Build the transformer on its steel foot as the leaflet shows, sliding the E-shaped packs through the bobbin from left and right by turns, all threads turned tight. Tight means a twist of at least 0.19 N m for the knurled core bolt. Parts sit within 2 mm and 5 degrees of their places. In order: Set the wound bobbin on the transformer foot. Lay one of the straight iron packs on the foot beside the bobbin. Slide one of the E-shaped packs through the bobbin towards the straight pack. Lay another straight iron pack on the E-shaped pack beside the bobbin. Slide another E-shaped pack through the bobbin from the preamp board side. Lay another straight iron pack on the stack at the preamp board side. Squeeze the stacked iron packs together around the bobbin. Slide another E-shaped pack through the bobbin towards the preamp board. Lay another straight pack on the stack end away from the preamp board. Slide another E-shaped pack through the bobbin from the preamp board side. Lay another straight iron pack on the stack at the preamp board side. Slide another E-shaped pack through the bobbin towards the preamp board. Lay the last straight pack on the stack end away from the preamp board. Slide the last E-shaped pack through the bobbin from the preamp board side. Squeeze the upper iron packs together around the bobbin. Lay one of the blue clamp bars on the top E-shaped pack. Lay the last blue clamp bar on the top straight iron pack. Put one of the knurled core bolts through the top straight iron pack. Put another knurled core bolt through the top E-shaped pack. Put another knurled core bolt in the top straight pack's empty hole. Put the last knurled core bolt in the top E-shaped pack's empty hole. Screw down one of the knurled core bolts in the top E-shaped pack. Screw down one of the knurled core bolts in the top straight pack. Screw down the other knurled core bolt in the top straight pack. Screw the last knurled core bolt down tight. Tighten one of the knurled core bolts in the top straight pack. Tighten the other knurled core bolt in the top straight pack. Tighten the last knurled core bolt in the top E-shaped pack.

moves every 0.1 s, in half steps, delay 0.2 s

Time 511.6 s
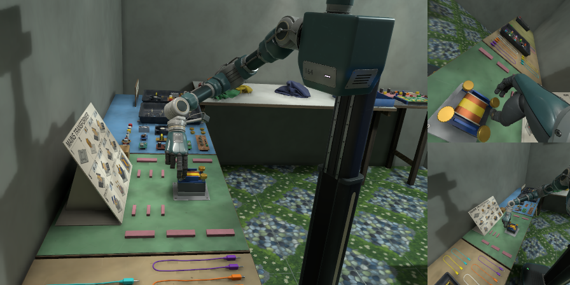C521 R480638537502600499515499401036t515522624i523572625m506572625r490541566l479539560e522566620

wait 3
R503498501
R505498502
R527500505
R548500510
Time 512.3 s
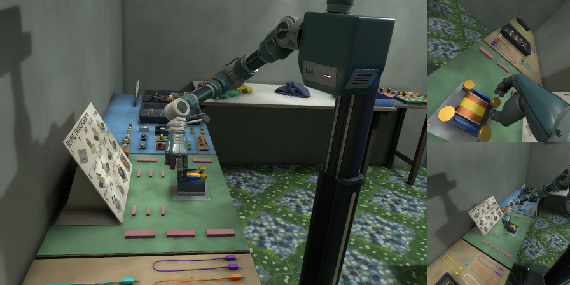C521 R480638537501600500515499401036t515522624i523572625m506572625r490541566l479539560e523566619

R537498519
R507498525
R472500517
R449500501
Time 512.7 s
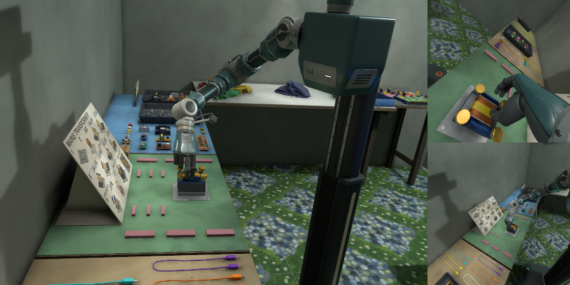C521 R486638541501600500515499401036t515522624i523572625m506572625r490541566l479539560e525563624

R435498490m499498500
R435500485m498492499
R466500465i499495499m499494499
R508498446i499494500m500499500
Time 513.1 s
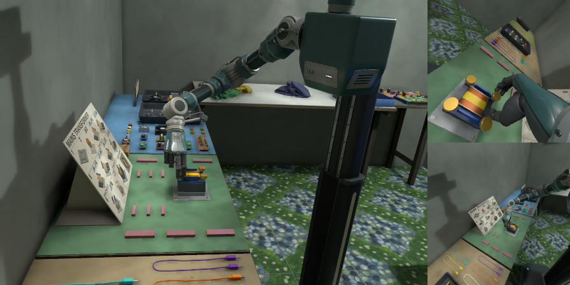C521 R476638540502600499516499401039t515522624i525578626m506574625r490541566l479539560e523565620

R538496459i500499500
R551496483
R553498504
R554500514t506503501
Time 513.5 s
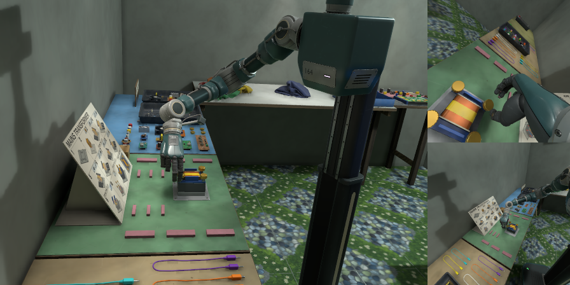C521 R477638533501600500515500401036t512520624i524571625m506571625r490541566l479539560e520569615

R541500536t509508501
R513500555
R476500540t500501500
R448500510
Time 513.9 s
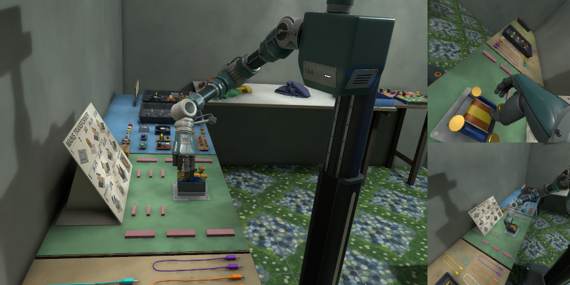C521 R486638538501600500515500401035t516522625i524572625m506572625r490541566l479539560e525565622

R433500490
R433500484
R466500465m499495499
R509500448i499495500m500499500
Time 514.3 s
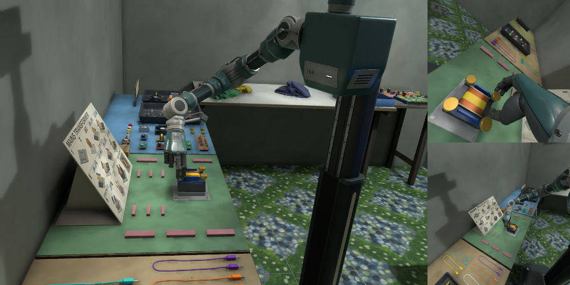C521 R476638540502600499516499401039t515522625i525578626m507574626r490541566l479539560e523565620

R540498458i500499500
R551496483
R553498504
R554500514t506503500
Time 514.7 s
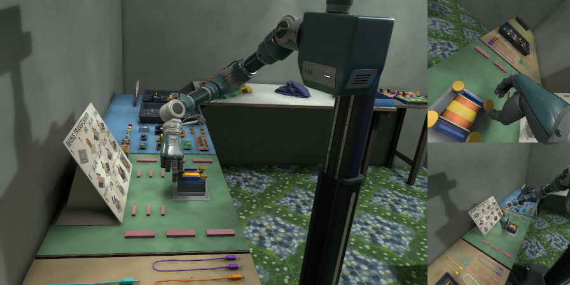C521 R477638533501600500515500401036t512520625i524572625m506572625r490541566l479539560e521569615

R541500536t509507500
R513498555t504505499
R476500540t501501500
R448500510t499500500
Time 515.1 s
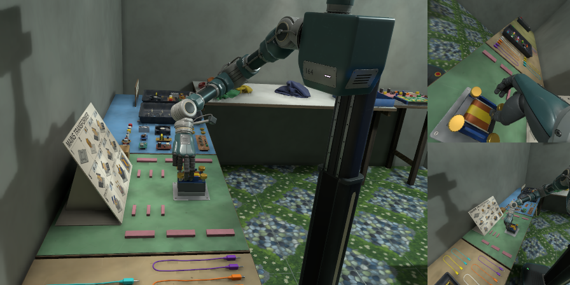C521 R486638538501600500515500401035t516521625i524572625m506572625r490541566l479539560e525565622

R435500490
R433500486
R466500465m499494498
R508500446i499495499m500499499
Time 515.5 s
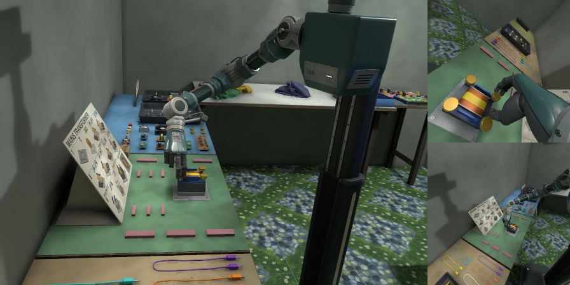C521 R476638540502600499516499401039t515522624i525578626m507574626r490541566l479539560e523565620

R538498459
R552496485i499500500m500501501
R553498504i500501501
R556500514t506502500
